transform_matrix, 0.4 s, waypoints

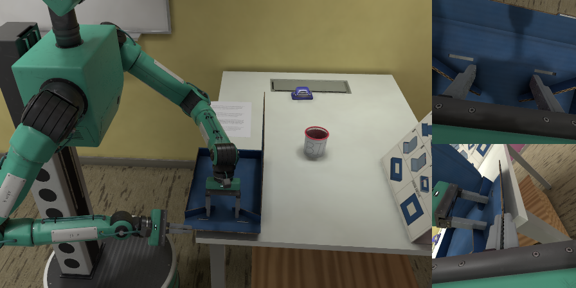R 403 -228 28, 94 22 -26, -1 -76 -65, 2. L 510 -138 18, -1 -34 -94, -100 1 0, 85. Base. Camera 590 -1125 1030, -8 80 -59, 100 8 -2
right matrix: 0.340 -0.005 0.940 0.403 -0.615 -0.757 0.219 -0.228 0.711 -0.653 -0.261 0.028; gripper: 0.002
left matrix: -0.005 -1.000 -0.007 0.510 -0.940 0.007 -0.342 -0.138 0.342 0.005 -0.940 0.018; gripper: 0.085
base: 0.000 0.000 0.000

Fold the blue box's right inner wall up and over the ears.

right matrix: 0.341 0.010 0.940 0.404 -0.290 -0.950 0.116 -0.206 0.894 -0.312 -0.321 0.057; gripper: 0.000
left matrix: -0.003 -1.000 -0.013 0.510 -0.939 0.007 -0.343 -0.138 0.343 0.011 -0.939 0.013
